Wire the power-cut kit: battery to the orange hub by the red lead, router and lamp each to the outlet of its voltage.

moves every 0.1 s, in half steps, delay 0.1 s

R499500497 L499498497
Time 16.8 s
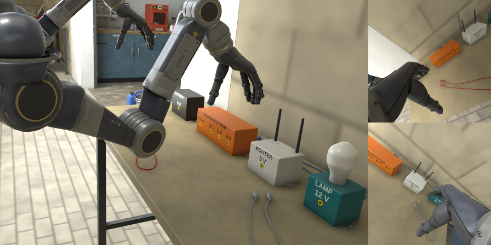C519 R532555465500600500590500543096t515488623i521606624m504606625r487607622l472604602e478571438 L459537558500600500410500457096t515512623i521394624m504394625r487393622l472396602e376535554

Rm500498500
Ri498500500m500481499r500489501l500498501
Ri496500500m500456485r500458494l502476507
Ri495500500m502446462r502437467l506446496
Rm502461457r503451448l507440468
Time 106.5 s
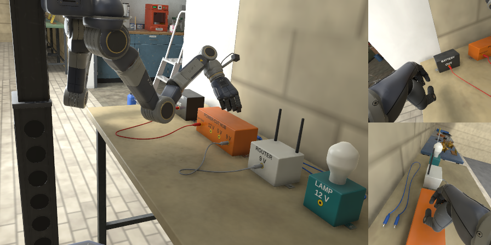C519 R554592564538592509526499403006t518532607i518562608m506543574r490540566l479539560e483585536 L440576652534592480416521451005t518468606i518438608m506457574r490460566l479461559e391601613

hold
R504498500500488500500
R511496502502474501500
R515496502503460502500
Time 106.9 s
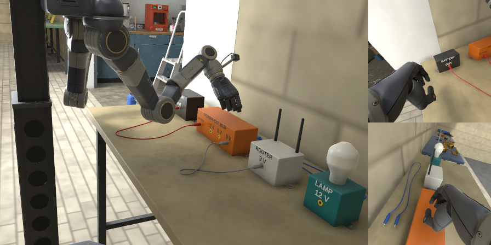C519 R554592564538592510527499404006t518532607i518562608m506543574r490540566l479539560e482586535 L440576651534592480416521451005t518468606i518438608m506457574r490460566l479461559e391601613

R521496503503450502500
R523496504502446501500
R525496505502446501500
R525496505502446504500
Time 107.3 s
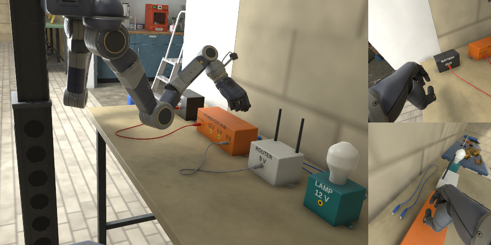C519 R558591566531592523556502417006t518532607i518562608m506543574r490540566l479539560e482589529 L440576651534592480416521451005t518468606i518438608m506457574r490460566l479461559e391601613

R525498505502446504500
R525500505501446503500
R526502504501448503500
R527502505501448503500
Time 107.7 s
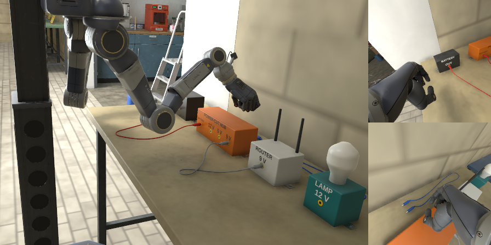C519 R564591568514593535588504452006t518532607i518562608m506543574r490540566l479539560e483590524 L440576651534592480416521451005t518468606i518438608m506457574r490460566l479461559e391601613

R526504507501446503500
R525508505501446503500
R523512504499446502500
R522512506499446502500
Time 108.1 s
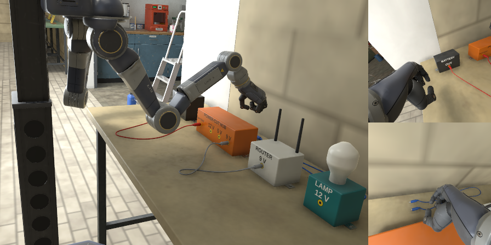C519 R569592570497593537599507491006t518532607i518562608m506543574r490540566l479539560e488587521 L440576651534592480416521451005t518468606i518438608m506457574r490460566l479461559e391601613

R520514505499446502500
R520518505499446502500
R520524505499448502500
R526546507499458502500
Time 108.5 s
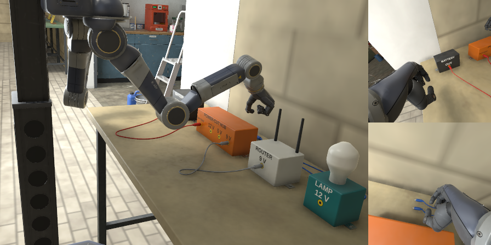C519 R573595571482593533596509527006t518532607i518562608m506543574r490540566l479539560e496582519 L440576651534592480416521451005t518468606i518438608m506457574r490460566l479461559e391601613

R530568509499470502500
R520574510500482500500
R508564507
R500546504
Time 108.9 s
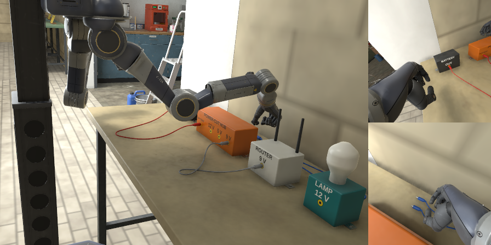C519 R579609573472593525583511554006t518532607i518562608m506543574r490540566l479539560e502575519 L440576651534592480416521451005t518468606i518438608m506457574r490460566l479461559e391601613

R499528502
R500514500
R498504499
hold
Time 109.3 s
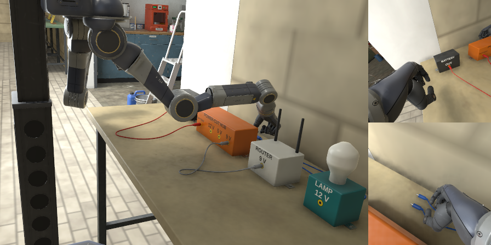C519 R580616574472593525583510554006t518532607i518562608m506543574r490540566l479539560e501576519 L440576651534592480416521451005t518468606i518438608m506457574r490460566l479461559e391601613

hold
R492506505
R487514511
R484526511498498499500
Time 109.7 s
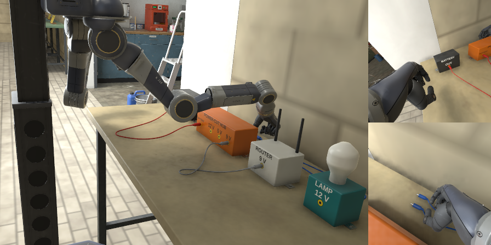C519 R579617574472593525583510554006t518532607i518562608m506543574r490540566l479539560e500577520 L440576651534592480416521451005t518468606i518438608m506457574r490460566l479461559e391601613

R485536510
R490534505
R495526501
R498518499
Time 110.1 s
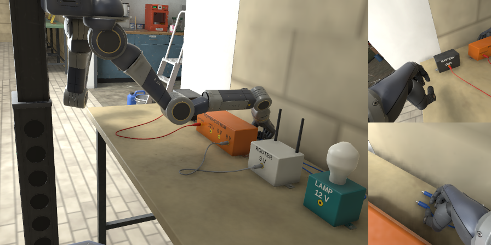C519 R577624576472593524583511555006t518532607i518562608m506543574r490540566l479539560e498579520 L440576651534592480416521451005t518468606i518438608m506457574r490460566l479461559e391601613

R498512499t499504499i500496500
R498506499
R497506498t500504500i501496501
R497506498499500502500i500496501
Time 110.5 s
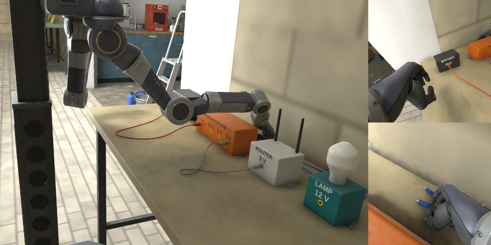C519 R577626576473593524583510555001t517535606i518559607m506543574r490540566l479539560e498579520 L440576651534592480416521451005t518468606i518438608m506457574r490460566l479461559e391601613

Ri500496501
R495504497t500502500i499501501
Rt500503500
Rt500500499i500498500
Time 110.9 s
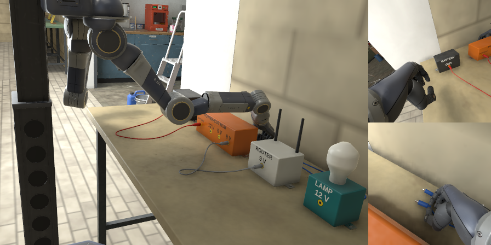C519 R577626577473593524583510555000t517536607i519556608m506543574r490540566l479539560e498579520 L440576651534592480416521451005t518468606i518438608m506457574r490460566l479461559e391601613

Rt501502498i501495499m500500497r500500497l500500498
hold
Rm500500497r500500497l501500497
R497496498t500504498m500500497r500500497
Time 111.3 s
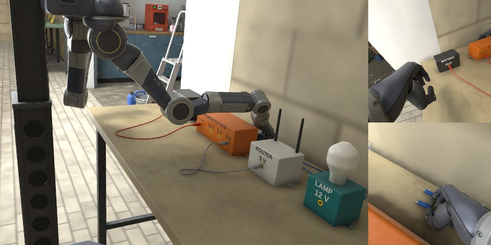C519 R577626576473593524583510555000t517536606i519554607m507543572r490540564l479539558e498579520 L440576651534592480416521451005t518468606i518438608m506457574r490460566l479461559e391601613

R497482498m500500497r500500497l500500498
R498448499t500503498m500500497r500500497l500500498
R499414497i500498499r500501498l500501498
R498392499
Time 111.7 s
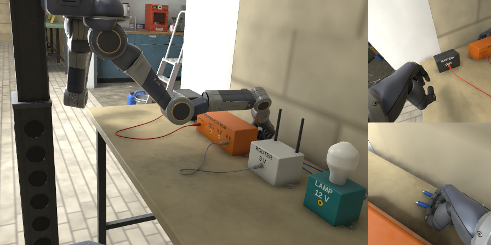C519 R576623576472593524583511555000t517536607i519554607m507544568r490540561l479539556e498579520 L440576651534592480416521451005t518468606i518438608m506457574r490460566l479461559e391601613

R498388499t501503499
R498414499m500500501r500501501
R498446499e516482496
R498474499
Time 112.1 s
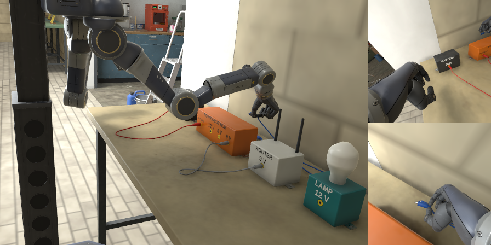C519 R576599576472593524583511554000t517536607i519554607m507543567r490541560l479540554e502575521 L440576651534592480416521451005t518468606i518438608m506457574r490460566l479461559e391601613

Rl500500501
hold
hold
hold
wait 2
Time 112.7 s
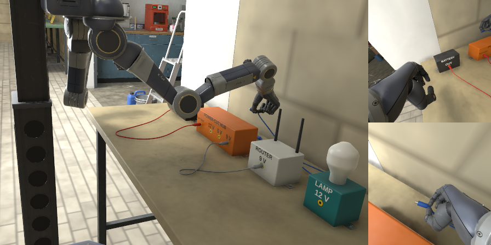C519 R576596576472593524583511555000t517536607i519554607m507543568r490542561l479540555e503573520 L440576651534592480416521451005t518468606i518438608m506457574r490460566l479461559e391601613

hold
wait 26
R491496480500502500500
R480494460500504500500
R471492440500508500500
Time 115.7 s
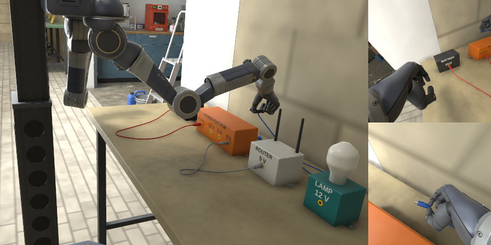C519 R576596576472593524583511555000t517536607i519554607m507543568r490542561l479540555e503574519 L440576651534592480416521451005t518468606i518438608m506457574r490460566l479461559e391601613

R464490427501512498500
R459492424501514498500m500501499l500500499
R454494426500516500500t501504498i501497499r499500499
R449496430500520500500t501505497i501496498m500501498r499500498l500500498
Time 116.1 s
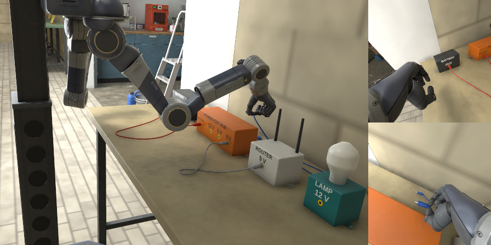C519 R570595562475593527587509548000t517536607i519554607m507543568r490542561l479540555e495583513 L440576651534592480416521451005t518468606i518438608m506457574r490460566l479461559e391601613

R446500435500522500500m500500497r500501497l500501498
R442502437500524500500t501506497i501495498m500500497
R441504439500526500500t501506497r500501498l500501498
R442508442500528500500
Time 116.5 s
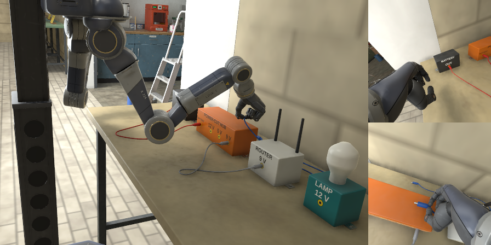C519 R557594546482593531595508531000t517536606i520554607m507544564r490543558l478541552e483592508 L440576651534592480416521451005t518468606i518438608m506457574r490460566l479461559e391601613

R442512442500528500500t501507497i500495497m500501499
R444516441500528500500r500500499
R448516443500530500500
R451518442498532499500
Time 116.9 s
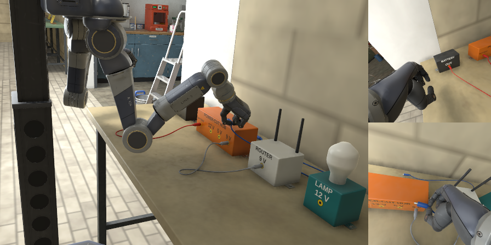C519 R545597533490593535599507510000t517537607i519553607m507545563r490543556l478542551e468599506 L440576651534592480416521451005t518468606i518438608m506457574r490460566l479461559e391601613

R453518442498532499500t501506497i501496498
R459518440501534498500t501504498i501497499
R464518436499534497500t501503498i500498499m500499502r500500501l501499502
R468518432498532499500m500499503r500499502
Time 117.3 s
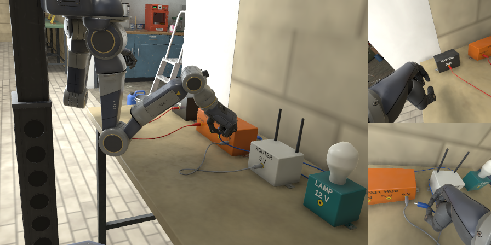C519 R535601520500593536599506484000t517537607i519554608m507545563r490543556l478542551e451602505 L440576651534592480416521451005t518468606i518438608m506457574r490460566l479461559e391601613

R475516429498530499500r500499503l501499502
R482514426498530499500m500500502
R486512426498530499500
R490510436500524500500
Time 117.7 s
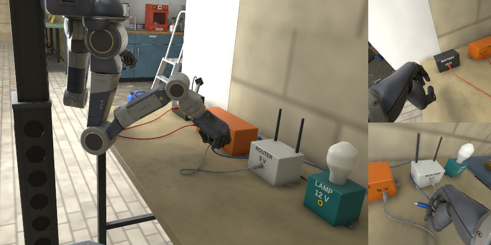C519 R530604506509594534593505464000t517536606i519554608m507544566r490542559l479540553e439602506 L440576651534592480416521451005t518468606i518438608m506457574r490460566l479461559e391601613

R493508445500518500500
R497506454498514499500
R498504464498512499500
R496502479498508499500
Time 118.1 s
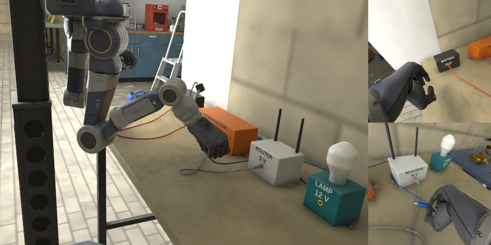C519 R529606492515594532585504447000t517536606i519554608m507544567r490542559l479540553e437602507 L440576651534592480416521451005t518468606i518438608m506457574r490460566l479461559e391601613

hold
R500500500
hold
R499500497
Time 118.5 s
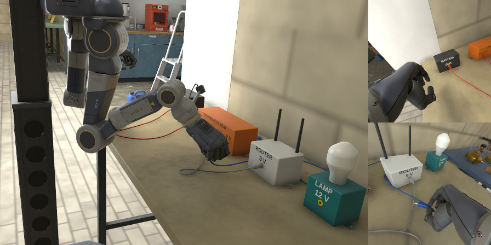C519 R529607489517594531583503444000t517536606i519554608m507544567r490542559l479540553e437602507 L440576651534592480416521451005t518468606i518438608m506457574r490460566l479461559e391601613

R502500480500506500500
R507502457500514500500
R513502436500520500500
R515504420498524499500
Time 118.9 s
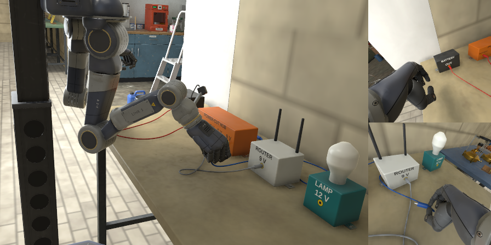C519 R529607484518594530580503440000t517536606i519554608m507544567r490542559l479540553e439602507 L440576651534592480416521451005t518468606i518438608m506457574r490460566l479461559e391601613

R516504414497526501500
R519504414497526501500
R521504415498524499500
R521506415498524499500i501497499l500500501
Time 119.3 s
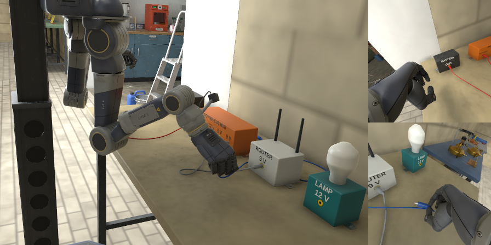C519 R534608466523594525567503426000t517536606i519554608m507544567r490542559l479540553e449602506 L440576651534592480416521451005t518468606i518438608m506457574r490460566l479461559e391601613

R524506417497526501500
R530506420497528501500t501504498
R536508424496528500500t501505498i500496498r500500499l500500499
R542512430496528500500m500500499l500501499
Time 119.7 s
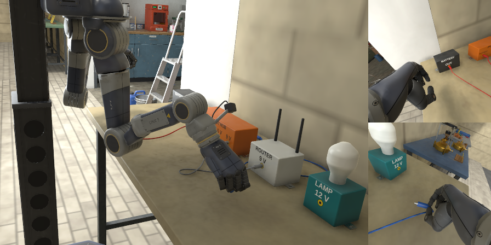C519 R540609447527594519552502414000t517536606i519554608m507544567r490542559l479540554e460601502 L440576651534592480416521451005t518468606i518438608m506457574r490460566l479461559e391601613

R556516442498526499500t501506497i501495497m500500498r500501498l500501498
R568518457498522499500t501507497m500500497r500501498
R580520480497516501500i501494497l500501498
R586522500497512501500r500501498e547478488
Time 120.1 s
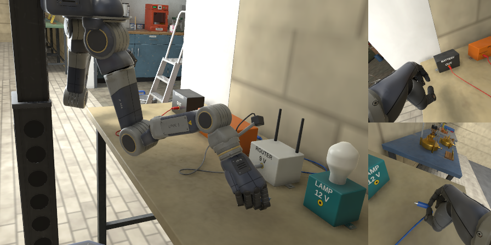C519 R552613434530595512534501406000t517537606i519554608m507545565r490543558l478541552e473597498 L440576651534592480416521451005t518468606i518438608m506457574r490460566l479461559e391601613

R585520518498508499500m500501499
R577514527498504499500
R560508529t501506497i501495497
R539504524i501496498
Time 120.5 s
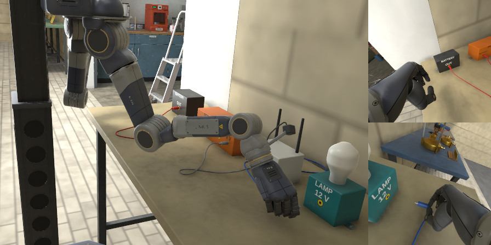C519 R571617436530595510528501404000t517537607i519553608m507545563r490543556l478542551e483592497 L440576651534592480416521451005t518468606i518438608m506457574r490460566l479461559e391601613

R521502515t501503499i501497499m500499501r499499501l501499501
R509502508m500499502r500499502l501499502
Rt501504498m500499503r500499503
R500498500i500497498l500499502
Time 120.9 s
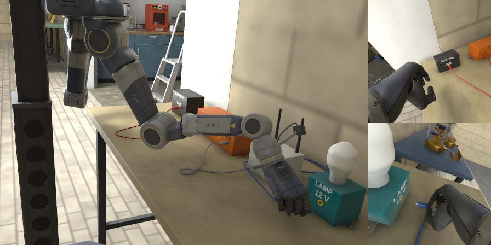C519 R577618440530595509528500404000t517536607i519554608m507545564r490542557l478541552e486590497 L440576651534592480416521451005t518468606i518438608m506457574r490460566l479461559e391601613

hold
hold
R503498502
R511498504
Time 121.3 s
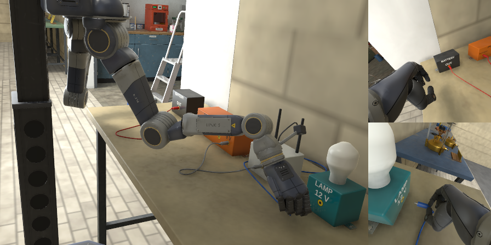C519 R577618440531595509528500404000t517536607i519554608m507544566r490542559l478540554e487590497 L440576651534592480416521451005t518468606i518438608m506457574r490460566l479461559e391601613

R515498507
R516498508m500500501r500499501
R518498509
R520498510
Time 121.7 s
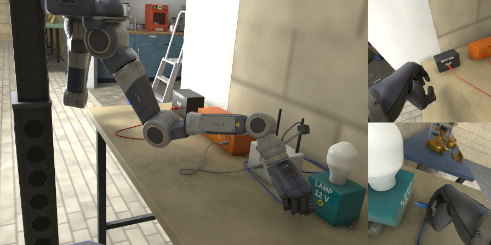C519 R580618441530595509528500404000t517536607i519554608m507544566r490542559l478540554e489589497 L440576651534592480416521451005t518468606i518438608m506457574r490460566l479461559e391601613

R514500508
R509498505
R506498501
R505498503
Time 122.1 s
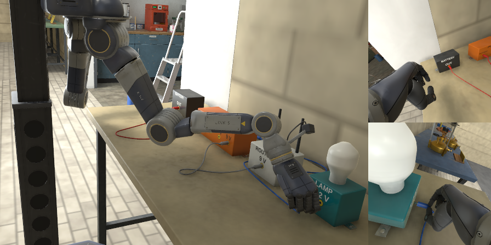C519 R584618443530595509528500404000t517536607i519554608m507544567r490541560l478540554e491587497 L440576651534592480416521451005t518468606i518438608m506457574r490460566l479461559e391601613

R505500503
R507498504
R509498505i501496498
R509498505t502505498m500500499r500501499
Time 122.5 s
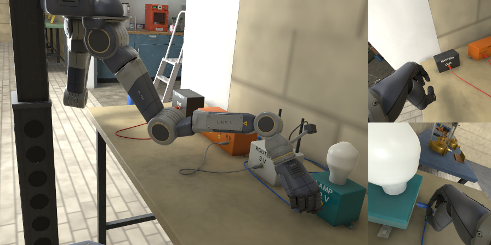C519 R585618443530595509528500404000t516537607i519554608m507544567r490541560l478540554e492586497 L440576651534592480416521451005t518468606i518438608m506457574r490460566l479461559e391601613

R509496508499500497500t502506497i501495497r500501498l501501499
R511496509i501494497m500501498r500501498l501501498
R513496510t503507497m500501498r500501498
R514496511m500501498r499501498l500501499
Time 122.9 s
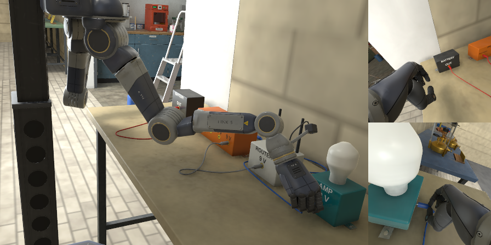C519 R586618444531595509528500404000t516537607i519554608m507544566r490542558l479541553e492586497 L440576651534592480416521451005t518468606i518438608m506457574r490460566l479461559e391601613

R516496512m500500498l500501499
R517494515
R517494515
hold
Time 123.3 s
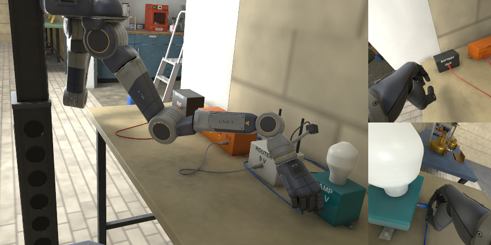C519 R586618444531595509527500404000t515538607i519555608m507545563r489543557l478542551e493585497 L440576651534592480416521451005t518468606i518438608m506457574r490460566l479461559e391601613

hold
R505494508t504508495i502490494r500500499
R495496501
Rt505509495
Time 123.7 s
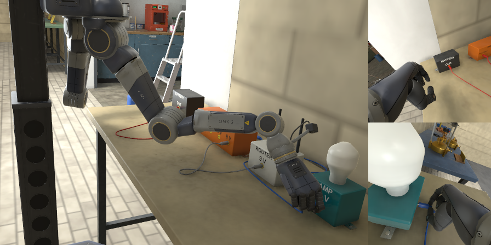C519 R586618444531595509528500404000t514538606i520555609m507545563r490543556l478542551e492586497 L440576651534592480416521451005t518468606i518438608m506457574r490460566l479461559e391601613

R502496504
R506496506
R509494508
R510494511
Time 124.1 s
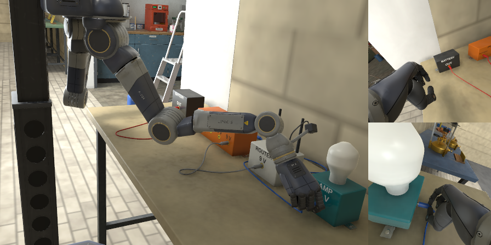C519 R586618444531595509528500404000t515538606i520555609m507545563r490543556l478542551e492586497 L440576651534592480416521451005t518468606i518438608m506457574r490460566l479461559e391601613

R510494511
R512494512
R513494513
R515494514
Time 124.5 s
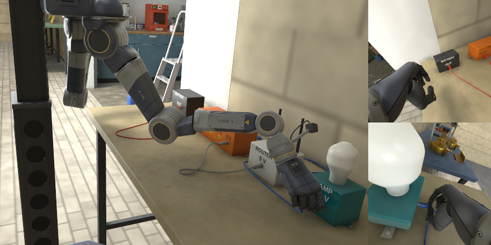C519 R586618444531595509527500404000t514539606i520555609m507545563r490543556l478542551e493586497 L440576651534592480416521451005t518468606i518438608m506457574r490460566l479461559e391601613

R516494516
R518494517
R518494517
hold
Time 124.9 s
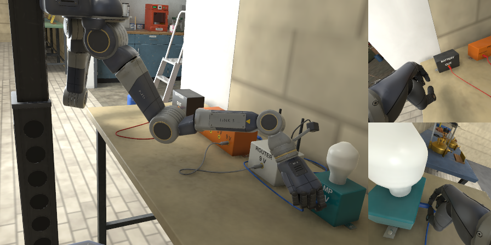C519 R587617445531595509527500404000t514539606i520556609m507545563r490543556l478542551e493585497 L440576651534592480416521451005t518468606i518438608m506457574r490460566l479461559e391601613

hold
R509498505
R503500499t505507497
R498500496i500490494
R497500498t504506497i500491495
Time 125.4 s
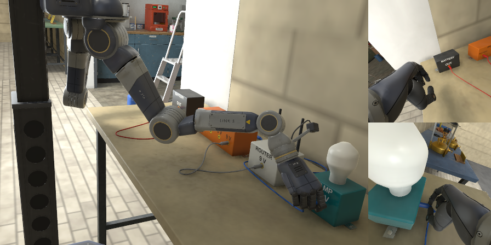C519 R587617445531595509528500404000t514539606i520555609m507545563r490543556l478542551e493585497 L440576651534592480416521451005t518468606i518438608m506457574r490460566l479461559e391601613

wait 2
R498498499t503505498i501494497
Rt503503499i501496498m500500501r500500501l500499501
R500498500m500499502r500499502l500499502
R505498503m500499503r500499502
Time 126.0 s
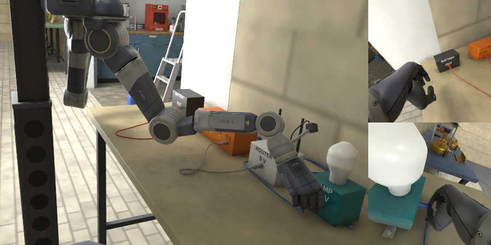C519 R587618445531595509528500404000t515537606i519554609m507545563r490543556l478542551e493586497 L440576651534592480416521451005t518468606i518438608m506457574r490460566l479461559e391601613

R509498505r500499502l501499502
R509498505t503504498i501495497
Rt503505498l501500500
R502500501i501494497m500501499r500501499l500501499
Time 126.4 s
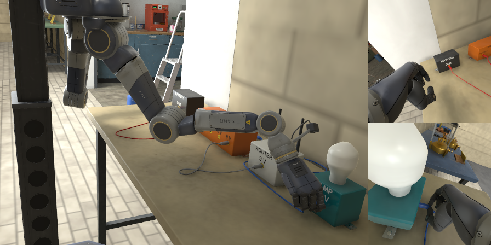C519 R587618445531595509528500404000t514537606i519554609m507544566r490541559l479540554e493585497 L440576651534592480416521451005t518468606i518438608m506457574r490460566l479461559e391601613

R498500499i501495497m499500500
Rt503501499i500500498m500500503r500500502l500500502
Rt503497500i499506498m500499507r500499505l501497504
Rt503495500i499507499m500499508r500499503l500499503
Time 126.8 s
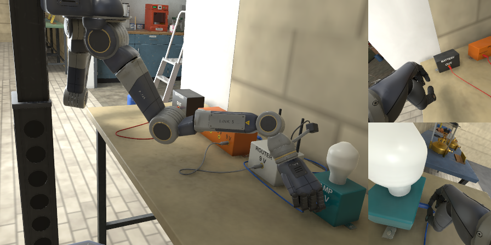C519 R587618445531595509528500404000t515537606i519554609m506544566r490542559l478541553e493586497 L440576651534592480416521451005t518468606i518438608m506457574r490460566l479461559e391601613

Rt503495501i499506500r500500502
R501498503t503496501r500500502l500500502
R497488501t503497501m500501501
R491474499t504498501r500500502
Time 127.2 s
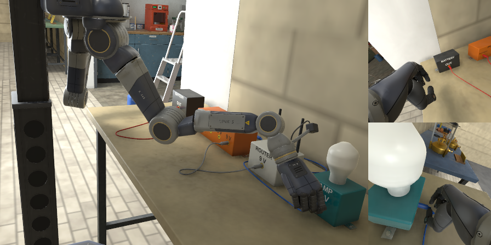C519 R587617444531595509528500404005t516532606i518562607m506543574r490541563l478539557e493586497 L440576651534592480416521451005t518468606i518438608m506457574r490460566l479461559e391601613

R475460492t502500500l501500502
R457450481t499501500r500499501
R453452477r500499501
R455464478t499501500r500499501
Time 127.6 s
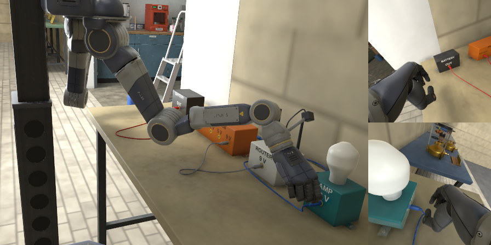C519 R581608442532594509528499404006t518531607i518562608m506544575r490541565l479539560e491587497 L440576651534592480416521451005t518468606i518438608m506457574r490460566l479461559e391601613

R460474481
R465478481
R473486486
R487494495
